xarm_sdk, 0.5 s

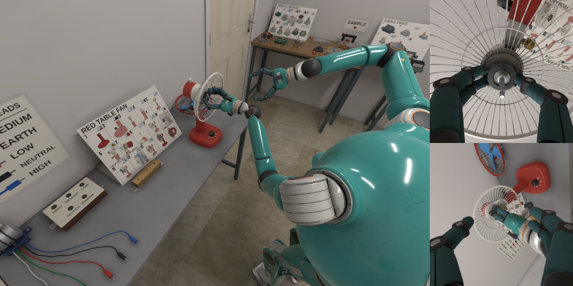R 582 -23 326, 62 59 -51, -70 13 -70, 89, tips 0 -54 146, 12 53 147, -12 52 147. L 689 164 273, 88 47 -1, -46 85 -27, 40, tips 0 27 144, 12 -30 146, -12 -30 146. Base. Camera -34 554 796, 60 -36 -71, -50 -87 2
right.set_servo_cartesian([581.7, -22.5, 326.0, -125.9, 29.6, -66.0])
right.set_gripper_position(601)
right.move_thumb(0.0, -53.7, 145.6)
right.move_index(11.5, 52.7, 146.9)
right.move_middle(-11.5, 52.5, 146.8)
left.set_servo_cartesian([688.9, 164.3, 273.2, -91.5, 74.2, -63.3])
left.set_gripper_position(272)
left.move_thumb(0.0, 27.4, 144.1)
left.move_index(11.5, -29.8, 145.9)
left.move_middle(-11.5, -30.3, 146.1)
base.move(0.0, 0.0, 0.0)

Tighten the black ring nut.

right.set_servo_cartesian([581.7, -22.2, 326.1, -125.9, 29.6, -66.0])
right.set_gripper_position(602)
right.move_thumb(0.0, -53.9, 145.5)
right.move_index(11.5, 52.5, 146.7)
right.move_middle(-11.5, 52.6, 146.6)
left.set_servo_cartesian([688.5, 163.9, 273.4, -264.1, 81.7, -235.8])
left.set_gripper_position(168)
left.move_thumb(0.0, 8.7, 138.3)
left.move_index(11.5, -12.8, 142.0)
left.move_middle(-11.5, -11.2, 141.1)
